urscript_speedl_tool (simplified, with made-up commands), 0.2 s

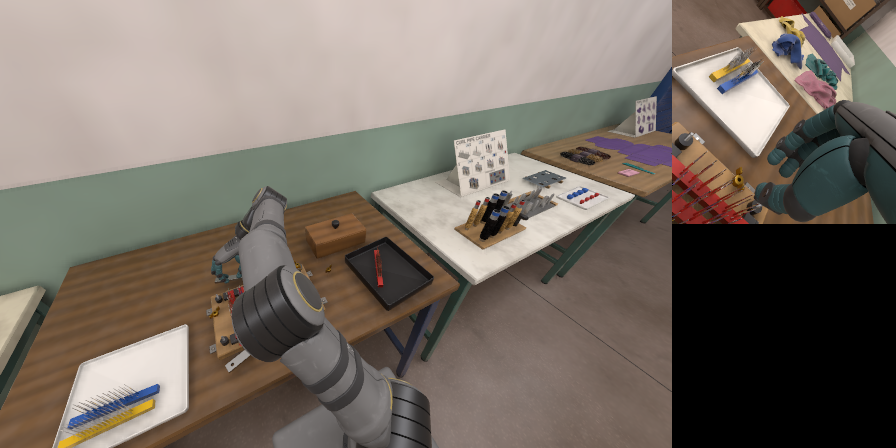R -261 476 389, -12 99 -5, -88 -13 -47, 17, tips 13 25 104, 18 55 106, 3 54 105. Base. Head -26 38. Camera 652, 0 62 78, 100 0 0

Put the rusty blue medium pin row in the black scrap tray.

speedl(in_tool([0.000, 0.000, -0.010, 0.00, 0.00, 0.00]), a=5)
rq_move(201)
set_thumb([0.000, 0.000, 0.000])
set_index([0.000, 0.000, 0.000])
set_middle([0.000, 0.000, 0.000])
set_base([0.000, 0.000, 0.00])
set_head([0.00, 0.00])
